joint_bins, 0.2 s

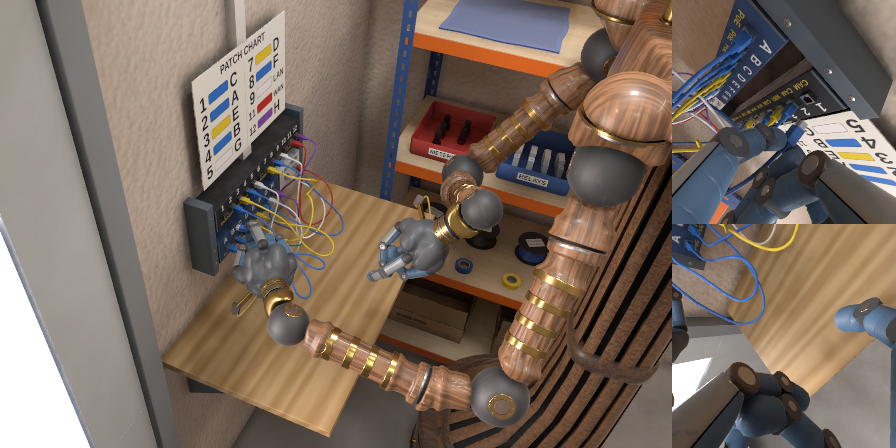R joints -13 36 -72 116 -6 -115 -84, 453 264 264, 65 14 -75, -75 28 -60, 0, tips 0 17 154, 75 0 179, 0 -24 111, -25 0 179. L joints 84 35 -80 96 -65 50 15, 745 308 314, 65 -76 -2, 76 65 -2, 0, tips 0 -33 116, 11 1 179, 0 8 148, -11 0 179. Torso joints 483. Base. Camera 266 1226 1254, 22 -72 -66, -94 -34 5

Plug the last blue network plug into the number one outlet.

128 128 128 128 128 128 128 0 128 129 127 128 128 128 128 128 128 128 128 128 121 127 129 128 125 118 128 0 128 128 128 128 128 128 128 128 128 128 128 128 128 128 128 128
